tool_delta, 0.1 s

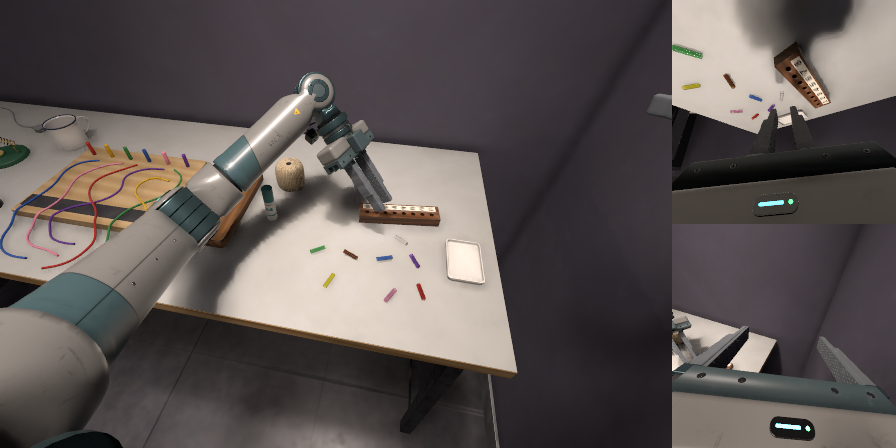R 472 187 377, -4 28 96, 100 0 4, 128. L 99 473 512, 55 75 -36, 54 0 84, 24. Camera 565, 0 73 68, 100 0 0

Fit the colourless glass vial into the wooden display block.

R500500500500500500500 L502503521513494514500
